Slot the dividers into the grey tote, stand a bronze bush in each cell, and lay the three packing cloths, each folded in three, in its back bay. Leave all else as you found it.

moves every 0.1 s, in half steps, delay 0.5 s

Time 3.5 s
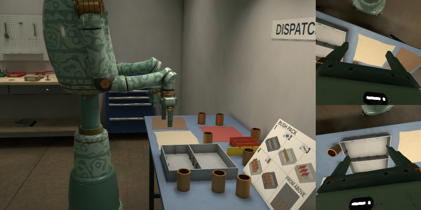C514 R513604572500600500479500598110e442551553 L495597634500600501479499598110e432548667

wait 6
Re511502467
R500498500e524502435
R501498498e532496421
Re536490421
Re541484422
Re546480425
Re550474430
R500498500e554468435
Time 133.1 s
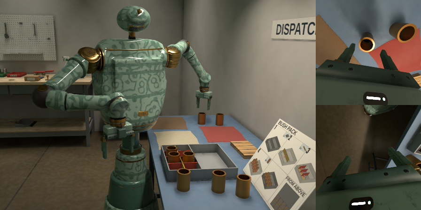C514 R461623522500600500584500554110e388562522 L585632743500600500577500436075e543522727

L500508500
hold
hold
hold
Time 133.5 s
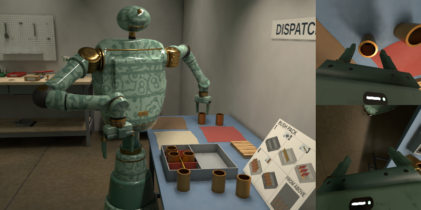C514 R461623522500600500584500554110e388562522 L584641743500600499577500436072e545527727

L500500500500500500460
L500500500500500500460
L500500500500500500460
L500500500501500498490
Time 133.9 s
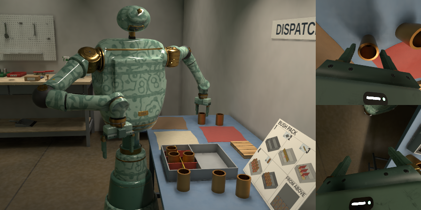C514 R461623522500600500584500554110e388562522 L584643743500600500577500436072e545529727

L500500500500500500490
L500500500500500500490
hold
hold
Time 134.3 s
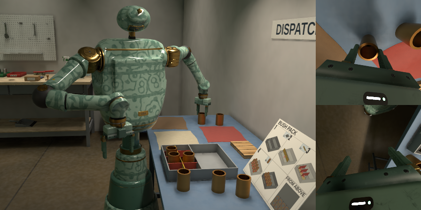C514 R461623522500600500584500554110e388562522 L584643743500600500577500436055e545529727

hold
hold
L500492500
L500482500
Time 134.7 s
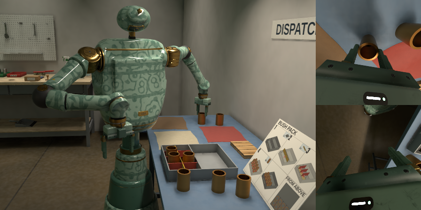C514 R461623522500600500584500554110e388562522 L584643743500600500577500436055e545529727

L500464500
L497450501
L498434499
L498428499
L499428497
L501434494
L504442482e498452487
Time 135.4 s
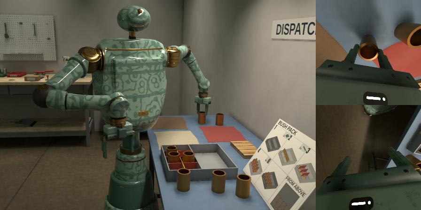C514 R461623522500600500584500554110e389562522 L584640743500600500577500436055e544526727

L505456468
L511470451
L515482437
L519492427
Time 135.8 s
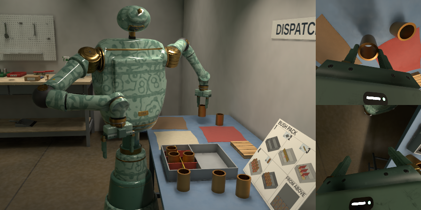C514 R461623522500600500584500554110e389562522 L584627743500600500577500436055e541515727

L519496423
L519496420
L519496420
L519496420
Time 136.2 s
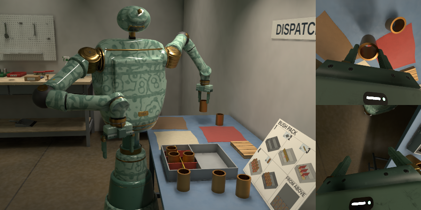C514 R461623522500600500584500554110e388562522 L586617735501600500577500436055e543504722

L519496420e553486460
L517496422
L517496422
L517496422499500502500
